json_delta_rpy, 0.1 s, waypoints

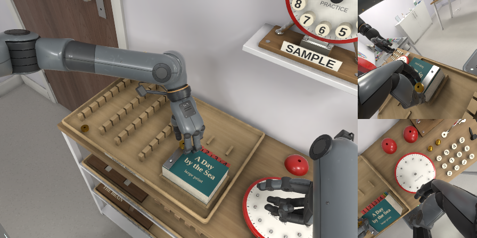R 534 -314 168, -28 81 -52, 16 -50 -85, 45, tips 17 16 123, 26 78 125, 6 78 124, -13 40 66. L 552 -52 100, 0 2 -100, 27 96 2, 33, tips 17 -22 123, 26 -71 125, 6 -71 125, -13 -40 65. Base. Camera 193 -340 727, 50 43 -75, 67 -74 2

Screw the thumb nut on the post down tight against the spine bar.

{"right": {"position": {"x": -1.2, "y": -0.6, "z": 0.4}, "thumb": {"thumb_x": 0.1, "thumb_y": -0.2, "thumb_z": 0.0}, "index": {"index_x": -0.2, "index_y": 0.1, "index_z": 0.0}, "middle": {"middle_x": 0.0, "middle_y": 0.1, "middle_z": 0.0}, "ring": {"ring_x": -0.1, "ring_y": 0.0, "ring_z": 0.1}}, "left": {"position": {"x": -1.6, "y": 0.0, "z": -0.6}, "rotation": {"roll": -0.5, "pitch": 0.1, "yaw": 25.2}, "thumb": {"thumb_x": -0.4, "thumb_y": 0.8, "thumb_z": 0.0}, "index": {"index_x": 0.1, "index_y": -0.5, "index_z": -0.5}, "middle": {"middle_x": 0.0, "middle_y": 0.4, "middle_z": -0.5}, "ring": {"ring_x": -0.1, "ring_y": 0.1, "ring_z": 0.7}}, "base": {"forward": 0.3, "left": 0.0, "turn_left": 0.0}}
